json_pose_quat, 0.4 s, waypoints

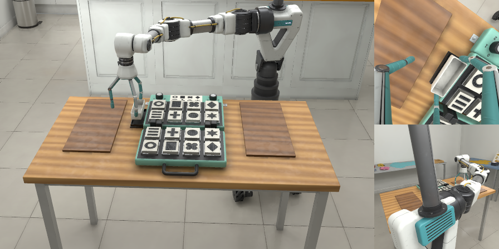R 473 -798 65, 0 -1 -100, 20 98 -1, 136, tips 0 -73 200, 65 37 199, -65 37 199. Base. Camera 2090 -808 976, -84 14 -53, 16 99 0
{"arm": {"position": [0.473, -0.798, 0.065], "rotation": [0.002, 0.101, 0.995, -0.003], "gripper": 0.136, "thumb": [0.000, -0.073, 0.200], "index": [0.065, 0.037, 0.199], "middle": [-0.065, 0.037, 0.199]}, "base": [0.000, 0.000, 0.000]}

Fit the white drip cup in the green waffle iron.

{"arm": {"position": [0.478, -0.797, 0.058], "rotation": [0.004, 0.101, 0.994, -0.035], "gripper": 0.121, "index": [0.043, 0.033, 0.201], "middle": [-0.044, 0.034, 0.200]}}
